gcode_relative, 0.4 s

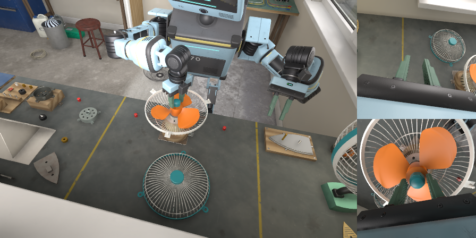R 505 -51 208, 0 0 -100, -82 58 0, 44. L 563 316 296, 69 -15 -71, -21 -98 0, 30. Base. Camera 1091 65 797, -64 -11 -76, -22 97 4

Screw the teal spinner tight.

T1 G91 G1 X0.0 Y0.0 Z0.0 A0.0 B0.0 C-0.2 S24.2
